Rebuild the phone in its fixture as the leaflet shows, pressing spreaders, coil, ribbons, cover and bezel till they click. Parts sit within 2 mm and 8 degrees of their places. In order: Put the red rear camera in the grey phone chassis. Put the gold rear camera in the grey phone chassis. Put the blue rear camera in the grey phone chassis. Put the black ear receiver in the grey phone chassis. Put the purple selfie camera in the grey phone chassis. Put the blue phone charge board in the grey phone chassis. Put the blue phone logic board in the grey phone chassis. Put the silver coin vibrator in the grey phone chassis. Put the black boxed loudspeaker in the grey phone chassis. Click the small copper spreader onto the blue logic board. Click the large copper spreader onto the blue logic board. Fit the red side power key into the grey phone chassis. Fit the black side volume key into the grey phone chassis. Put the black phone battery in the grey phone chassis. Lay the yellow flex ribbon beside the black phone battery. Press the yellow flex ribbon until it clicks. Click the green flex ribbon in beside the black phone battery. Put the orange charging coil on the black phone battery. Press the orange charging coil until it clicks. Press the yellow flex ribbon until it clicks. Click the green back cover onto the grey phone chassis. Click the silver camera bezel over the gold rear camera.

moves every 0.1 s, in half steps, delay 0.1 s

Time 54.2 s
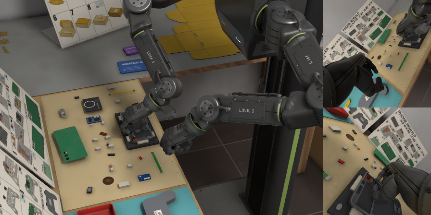C538 R476763563481598504405483473004t514527591i515552592m506536561r492534554l482533549e481678623 L509737511500600500600500491004t514473591i515449592m505464562r492466555l482467550e594666476

R501480504499500496500r500500501l500500501
R499470510496500486500
R496464513495500477500
R495464515492500472500
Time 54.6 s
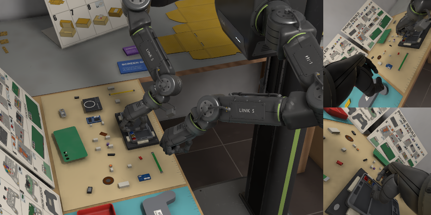C538 R476760563486599503405487473004t514527591i515552592m506536562r492534555l482533550e479675627 L509737511500600500600500491004t514473591i515449592m505464562r492466555l482467550e594666476

R496470513494500473500e483468541
R497480510495500482500
hold
R501494503
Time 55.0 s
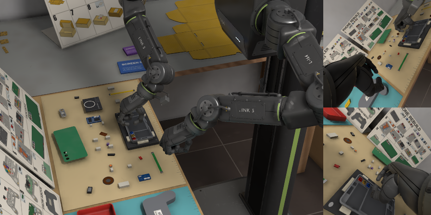C538 R475755565499600500404499473004t514527591i515551592m506536562r492534556l482533550e476671632 L509737512500600500600500491004t514473591i515449592m505464562r492466555l482467550e593666476

hold
hold
hold
R489500515500502500500t500496499i499504500
R476500530500504500500
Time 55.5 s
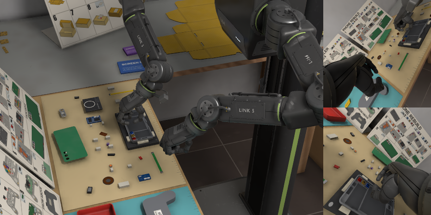C538 R475755565499600500404499473004t514527591i515552592m506536562r492534556l482533550e476671633 L509737511500600500600500491004t514473591i515449592m505464562r492466555l482467550e593666476

R454502555500508500500t500497500
R434502576500512500500e487486563
R416504593500516500500e488486580
R407502603500518500500e490484585
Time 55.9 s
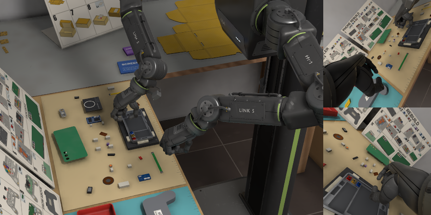C538 R467755574500600500402500478010t514523591i514555592m506536562r492534556l482533550e474669642 L509737511500600500600500491004t514473591i515449592m505464562r492466555l482467550e594666476

R404502606500520500500
R405504609500520500500e501506597
R405504609500518500500
R403504610500518500500
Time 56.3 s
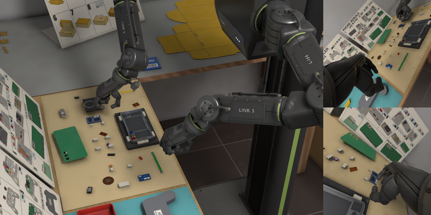C538 R451756590500600500401500489010t514523591i514555592m506536562r492534556l482533550e474669658 L509737511500600500600500491004t514473591i515449592m505464562r492466555l482467550e594666476

R403506608500518500500e514516582
R402506606499518502500
R407504603499518502500
R413504596499518502500
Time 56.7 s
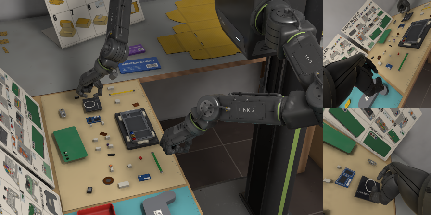C538 R434757608500600500400500499010t514523591i514555592m506536562r492534556l482533550e476671670 L509737512500600500600500491004t514473591i515449592m505464562r492466555l482467550e594666476

R437510575
R459518550502508501500
R481518526
hold
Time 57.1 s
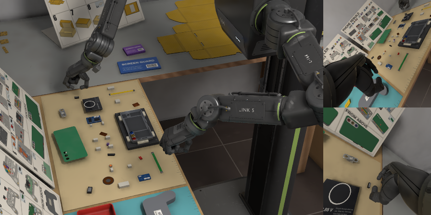C538 R424759619500600500400500506010t514523591i514555592m506536562r492534556l482533550e477673674 L509737512500600500600500491004t514473591i515449592m505464562r492466555l482467550e594666476

R499502504499502502500
hold
hold
hold
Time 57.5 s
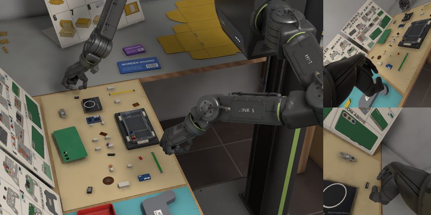C538 R423760620500600500400500507010t514523591i514555592m506536562r492534556l482533550e477673674 L509737512500600500600500491004t514473591i515449592m505464562r492466555l482467550e594666476

R501510496500490500500e497500491
R501520490500480500500
R500530485500472500500
R502532486500470500500
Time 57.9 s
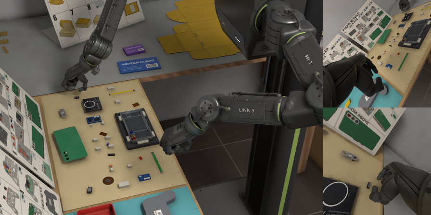C538 R423763618500600500400500498010t514523591i514555592m506536562r492534556l482533550e477674673 L509737512500600500600500491004t514473591i515449592m505464562r492466555l482467550e594666476

R500530492500478500500
R501524498
R502514501
R502506501
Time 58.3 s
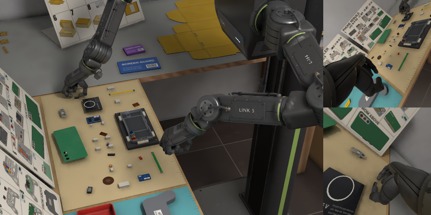C538 R423767617500600500401500489010t514523591i514555592m506536562r492534556l482533550e477676671 L509737512500600500600500491004t514473591i515449592m505464562r492466555l482467550e594666476

hold
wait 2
Rt500505500i501495500
hold
Ri500495500
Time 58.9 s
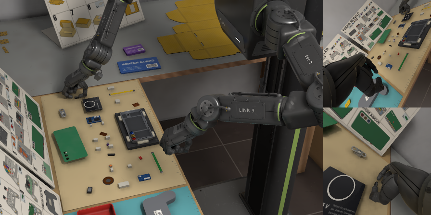C538 R423768617500600500401500489006t514526591i515553592m506536562r492534556l482533550e477677671 L509737512500600500600500491004t514473591i515449592m505464562r492466555l482467550e594666476

Ri500495500
Rt500499499i500498499r500500499
Rm500500498r500500498l501500499
R501496503t501502498i501497498l501501498
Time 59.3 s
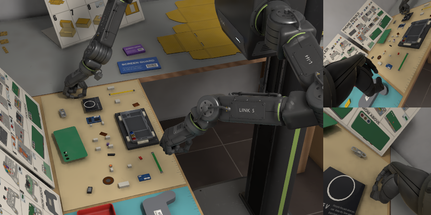C538 R423768617500600500401500489004t514526591i515550592m506536562r492534555l482533550e477677671 L509737512500600500600500491004t514473591i515449592m505464562r492466555l482467550e594666476

R501488503m500500497r500500498
R501482503
R502478501t500503499r500501498l500500499
R501482503
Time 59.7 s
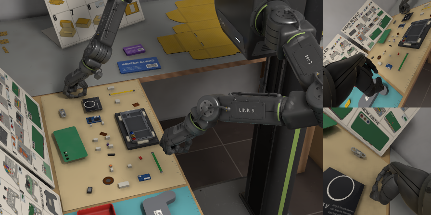C538 R423766617500600500401500489005t515526590i516550591m506536559r492534553l482534548e477675672 L509737512500600500600500491004t514473591i515449592m505464562r492466555l482467550e594666476

R501488503
hold
hold
hold
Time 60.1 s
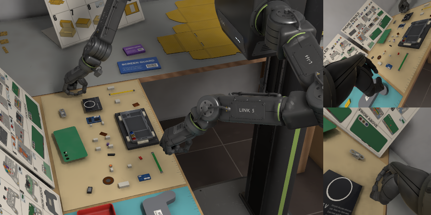C538 R423764617500600500401500489005t515526590i516550591m506536559r492535552l482533547e477674673 L509737512500600500600500491004t514473591i515449592m505464562r492466555l482467550e594666476

R503482499
R509468492497500501500
R530464470494498500500e499480504
R557470446489496501500e498488499
R580482424485494502500e497502489
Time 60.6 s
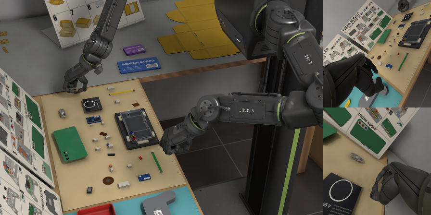C538 R425760615500600498401499488005t515526590i516550591m506536559r492535552l482533547e477672674 L509737512500600500600500491004t514473591i515449592m505464562r492466555l482467550e594666476

R597492411481494500500e499516489
R603496406479494500500e498528479
R605498407479494500500e499532477
R602498408479494502500e499534470
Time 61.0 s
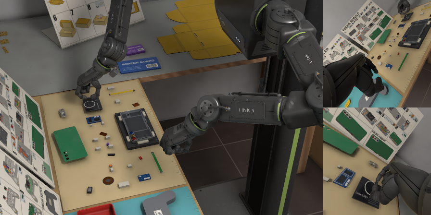C538 R441758600499599488401498485004t515526590i516550591m506536559r492535552l482533547e477675671 L509737512500600500600500491004t514473591i515449592m505464562r492466555l482467550e594666476

R601498406477494501500e498536460
R601500406477494501500e500540454
R601500404477494499500e502544448
R601500404479494500500e504548440
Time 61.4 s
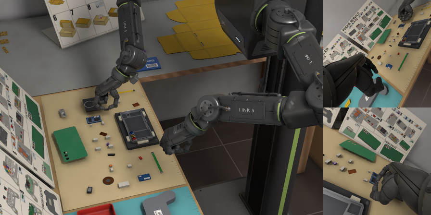C538 R457758584499597476402495482004t515526590i516550592m506536559r492535552l482533547e476681664 L509737512500600500600500491004t514473591i515449592m505464562r492466555l482467550e594666476

R604500403479492500500e508550435
R603500404479492502500e511550430
R602498408479494502500e516550429
R588500419481494500500e518546435
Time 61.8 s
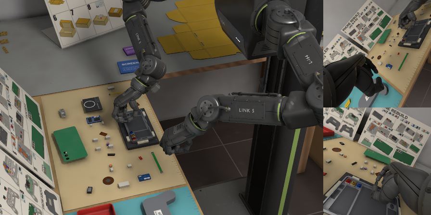C538 R474758567500594465402492479004t515526590i516550592m506536559r492535552l482533547e478690653 L509737511500600500600500491004t514473591i515449592m505464562r492466555l482467550e594666476

R570504436485496502500e519540447
R545510462
R524514484494498500500
R509516499
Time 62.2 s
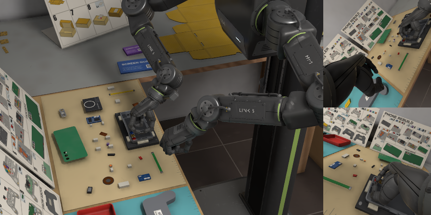C538 R485759557500591458403490478004t515526590i516550592m506536559r492535552l482533547e481695646 L509737511500600500600500491004t514473591i515449592m505464562r492466555l482467550e593666476

R505514504
hold
hold
R501500503
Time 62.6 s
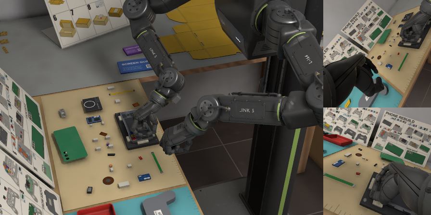C538 R486761557501591457403490478004t515526590i516550592m506536559r492535552l482533547e481697646 L509737512500600500600500491004t514473591i515449592m505464562r492466555l482467550e593666476

hold
hold
R501504503508502502500
R501508503513504504500
R501508503
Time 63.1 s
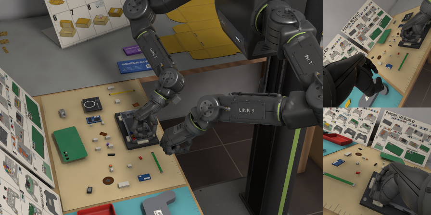C538 R486762557500592460403490478004t515526590i516550592m506536559r492535552l482533547e482697645 L509737512500600500600500491004t514473591i515449592m505464562r492466555l482467550e593666476

R501504503508502502500
R503502505
R504502508
Rt500501500m500500499
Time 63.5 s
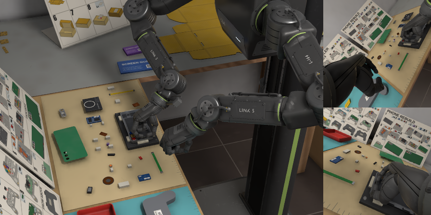C538 R486763557498593463403490479001t515528590i516548591m506536559r492535552l482533547e482697644 L509737511500600500600500491004t514473591i515449592m505464562r492466555l482467550e593666476

hold
Rt500499500i500501500m500500501r500500501
Rt500498501i499504501m500500503r500500502l500500501
Rt500497501i499506501m500500504l500499502
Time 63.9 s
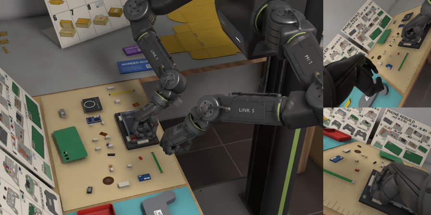C538 R486763558498593463403490479002t515528590i516549591m506536559r492535553l482533547e482697644 L509737512500600500600500491004t514473591i515449592m505464562r492466555l482467550e593666476

Rr500500502l500499502
hold
R501496503r500500501l500500501
R503488503503500499500
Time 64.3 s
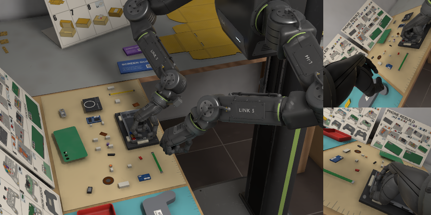C538 R486763558498593463403490479007t515525591i515554591m506536562r492534554l482532549e482697644 L509737511500600500600500491004t514473591i515449592m505464562r492466555l482467550e593666476

R503480503506500500500r500499501e490480491
R501474504519500500500
R499474504530500499500
R499474504539500497500
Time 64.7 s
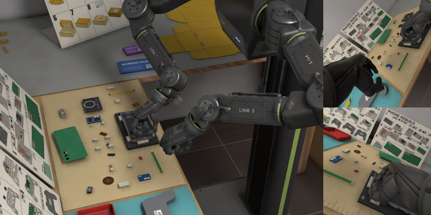C538 R486760558499596471403492478007t515525591i515554591m506536562r492534555l482533550e480693641 L509737512500600500600500491004t514473591i515449592m505464562r492466555l482467550e594666476

R499476504542500499500e490440438
R499476504542500499500e492422426
R501480504538500499500e496418425
R501486504525500500500e500440448
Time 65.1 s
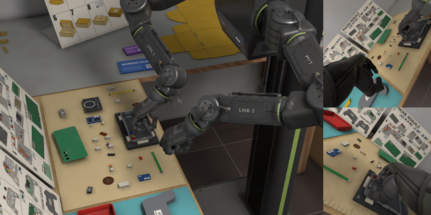C538 R486757559500600494403498477007t515525591i515554591m506536562r492534555l482533550e479683631 L509737511500600500600500491004t514473591i515449592m505464562r492466555l482467550e593666476

hold
hold
hold
hold
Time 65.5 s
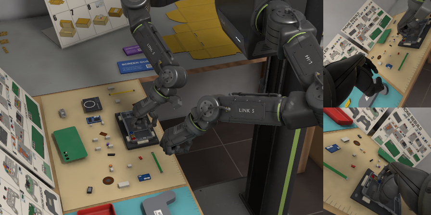C538 R486756560500600500403500477007t515525591i515554591m506536562r492534555l482533550e479678628 L509737512500600500600500491004t514473591i515449592m505464562r492466555l482467550e593666476

R501498503
R499496510e497492501 L496502507
R497492524500496500500e491472508 L484506516
R493488550500492500500e483456528 L465512531500498500500
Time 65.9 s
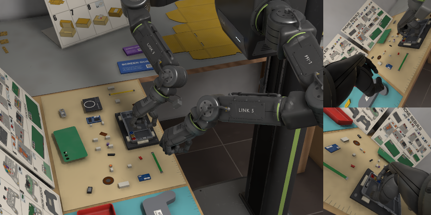C538 R485755561499600500403499476007t515525591i515554591m506536562r492534555l482533550e478677628 L508738512500600500600500491004t514473591i515449592m505464562r492466555l482467550e592666476

R487480582500488500500e476452562 L443520549500496500500
R481474607500484500500e473448592 L423528564500494500500
R478468625501482498500e475444620 L410534574500492500500
R478468631501480498500e484448633 L404538579499492502500
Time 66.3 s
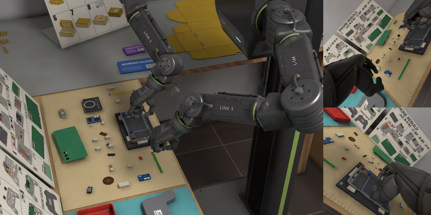C538 R482752576499600499405499468007t515525591i515554591m506536562r492534555l482533550e474668641 L497742521501600500600499494004t514473591i515449592m505464562r492466555l482467550e574668476

R478468631501480498500e495458649 L405536583499492502500e358534537
R478470631502480501500e509466660 L407536584499492502500
R478470631502480501500 L405536583499492502500
R477472633500480500500e552498694 L401540582499492502500
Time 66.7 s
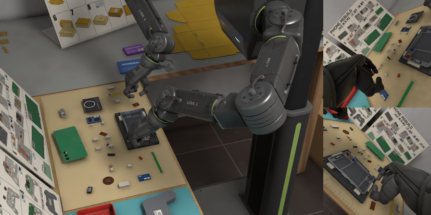C538 R478747597499600500410499457007t515525591i515554591m506536562r492534555l482533550e474662667 L481749534501600500600499499004t514473591i515449592m505464562r492466555l482467550e551674483

R477470633501480498500e580514705 L397540581499492502500e420532548
R477470635501480498500e609522706 L399538582499492502500e394538584
R478468638500478500500e634516689 L406536580
R481468634499480502500e648516664 L424536568499494502500
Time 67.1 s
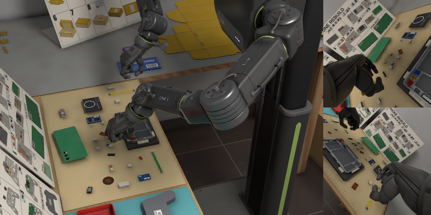C538 R474742619501600500415500447007t515525591i515554591m506536562r492534555l482533550e490664700 L464756547501600500600499503004t514473591i515449592m505464562r492466555l482467550e533680495

R481466628499480502500e652510636 L448534547499496502500
R484470610499484502500 L473530525
R488476584502486501500
R492484552
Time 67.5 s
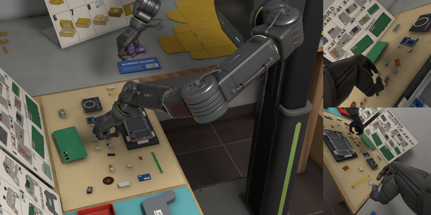C538 R471737639500600499421499439007t515525591i515554591m506536562r492534555l482533550e512665719 L457761553501600500600499505004t514473591i515449592m505464562r492466555l482467550e527684503

R496492526
R499496510500498500500
L501500498
hold
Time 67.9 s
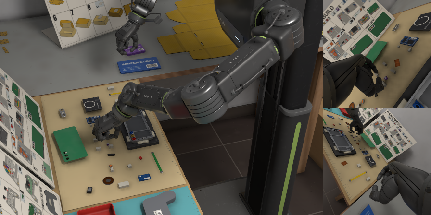C538 R470736642500600500422500437007t515525591i515554591m506536562r492534555l482533550e517665722 L457761553500600500600500505004t514473591i515449592m505464562r492466555l482467550e526684504

hold
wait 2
R503500497 L503498497
R504500495
L503498497
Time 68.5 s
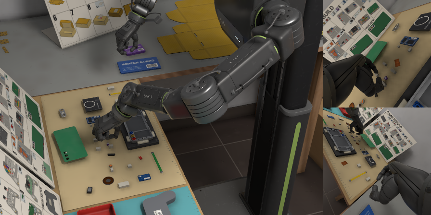C538 R470736642500600500422500437007t515525591i515554591m506536562r492534555l482533550e516665721 L457761553500600500600500505004t514473591i515449592m505464562r492466555l482467550e527684503

R503498497
hold
hold
L501508503500494500500
L502518507500488500500
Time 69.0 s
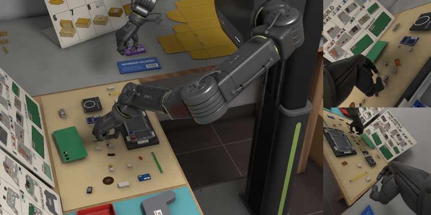C538 R470736642500600500422500437007t515525591i515554591m506536562r492534555l482533550e516665721 L457761553500600500600500505004t514473591i515449592m505464562r492466555l482467550e527685503

L503528511500484500500
L503532511500486500500
L501530509500490500500
L501522504
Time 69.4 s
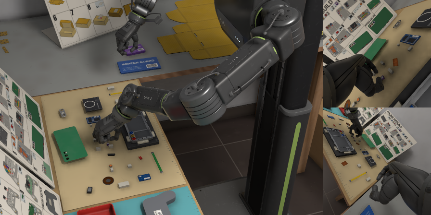C538 R470736642500600500422500437007t515525591i515554591m506536562r492534555l482533550e516665721 L457766554501600500599499513004t514473591i515449592m505464562r492466555l482467550e526689507

L502514501
L503506499
hold
hold
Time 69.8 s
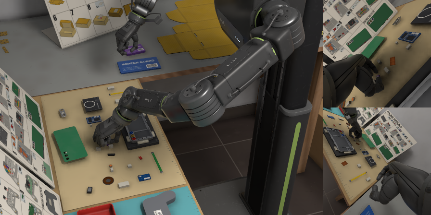C538 R470736642500600500422500437007t515525591i515554591m506536562r492534555l482533550e516665721 L457768555501600500599499514004t514473591i515449592m505464562r492466555l482467550e526690508

Lt500497500i500503500
Lt500495500i500505500
hold
Lt500497500i501505500
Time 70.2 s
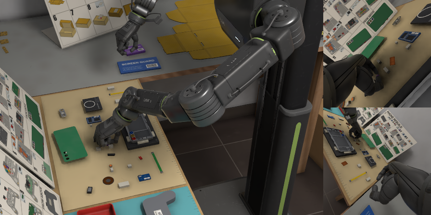C538 R470736642500600500422500437007t515525591i515554591m506536562r492534555l482533550e516665721 L457768555501600500599500514000t514469591i515452592m505464562r492466555l482467550e526690508

Lt500501499i500501499
Lt500500498i500502498m500500499r500500499l500500499
L503498499m500500498r500500498l500500498
L503492499t500497499i500502499
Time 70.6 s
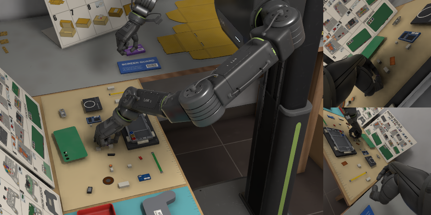C538 R470736642500600500422500437007t515525591i515554591m506536562r492534555l482533550e516665721 L457768555501600500599499514000t514470590i516453591m505464561r492466554l482467549e526690508

L503484499i500502500m500500498r499500498
L503480499m500500498l500499499
L503478499
Lr500500499
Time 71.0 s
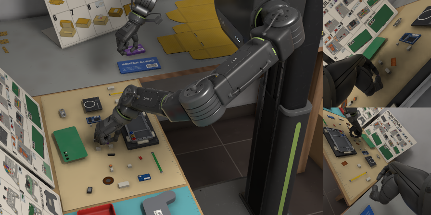C538 R470736642500600500422500437007t515525591i515554591m506536562r492534555l482533550e516665721 L457766555501600500599500514000t514470590i515453592m506464559r491466552l482466547e526689507

hold
hold
hold
L504482499
L508468500500504500500
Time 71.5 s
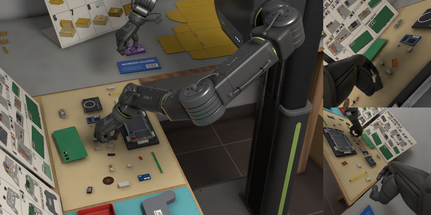C538 R470736642500600500422500437007t515525591i515554591m506536562r492534555l482533550e516665721 L457765555501600500599500514000t514470590i515453592m506464559r491466552l482466547e526688506

L516464503498516499500e504470480
L524470503496530499500e505468478
L529482503495540496500e507468477
L531492501493546496500e506472481
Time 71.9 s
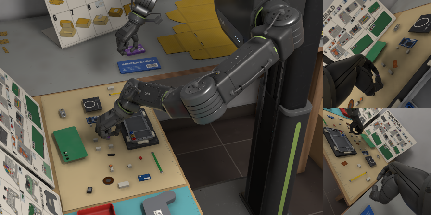C538 R470736642500600500422500437007t515525591i515554591m506536562r492534555l482533550e516665721 L459760555501600498600499504000t514470590i515453592m506464559r491466552l482466547e527684503

L532498499493548496500t501498499
L531498501493548496500
L533500502493548496500
L533498502494548494500
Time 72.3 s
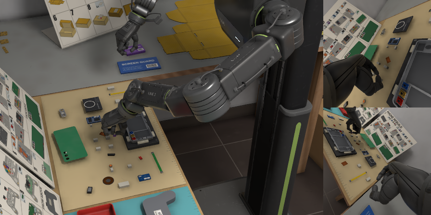C538 R470736642500600500422500437007t515525591i515554591m506536562r492534555l482533550e516665721 L464759555502600493597497477000t515470590i515453592m506464559r491466552l482466547e528679500

L533498502494548494500
L533496502493548496500e492460498
L532498504493548496500
L533498502493548496500
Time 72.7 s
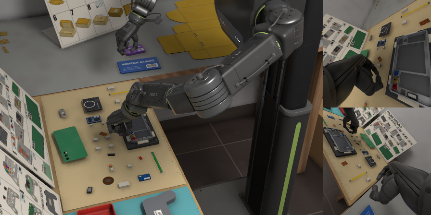C538 R470736642500600500422500437007t515525591i515554591m506536562r492534555l482533550e516665721 L469759556502599488587493451000t515470590i515453592m506464559r491466552l482466547e528674499

L533498502494548494500
L533498502494548494500e492472504
L533498502493548496500e501488498
L533500502493548496500t501498500i501503498e506500494
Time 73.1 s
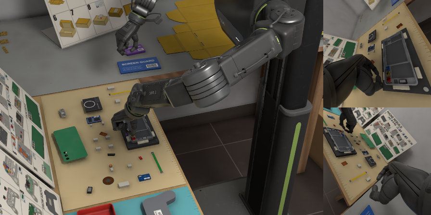C538 R470736642500600500422500437007t515525591i515554591m506536562r492534555l482533550e516665721 L473759556501599484570488430000t515470590i515453592m506464559r491466552l482466547e527669499

L535500503493548496500e506502494
L535500503493548496500e500500500
L533502502493546496500e500500500
L529506501493542496500e503510499
